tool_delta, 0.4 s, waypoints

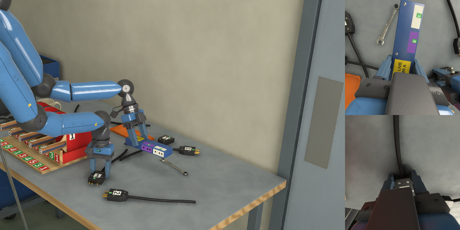R -228 945 1726, 0 100 0, 98 0 -20, 48. L -82 853 1845, 33 91 -25, -57 -2 -82, 56. Base. Camera 959, 2 37 93, 100 -6 0

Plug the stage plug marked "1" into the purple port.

R501500480500500501490 L522506484506499493490 B500500500
